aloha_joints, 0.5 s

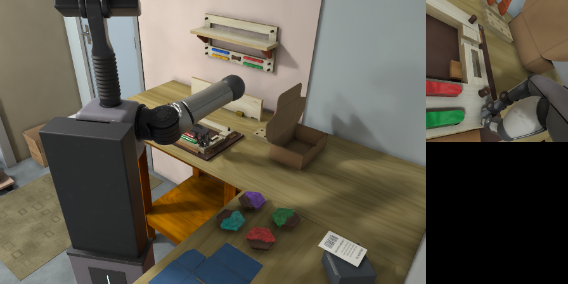R joints 110 45 47 124 -112 -94 154, 407 -209 927, 0 -4 -100, 26 -97 4, 0, tips 12 31 104, 20 36 103, 6 51 106, -8 36 47. Torso joints 827. Base. Camera -839 -465 1728, 84 14 -53, 17 -99 1
[1.920, 0.788, 0.816, 2.164, -1.960, -1.637, 2.691, 0.00, 0.012, 0.031, 0.104, 0.020, 0.036, 0.103, 0.006, 0.051, 0.106, -0.008, 0.036, 0.047, 0.827, 0.000, 0.000, 0.000]

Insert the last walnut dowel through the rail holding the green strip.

[1.972, 0.844, 0.843, 2.199, -1.924, -1.645, 2.646, 0.31, 0.013, 0.021, 0.104, 0.021, 0.058, 0.106, 0.006, 0.059, 0.105, -0.008, 0.035, 0.053, 0.826, 0.000, 0.000, 0.000]
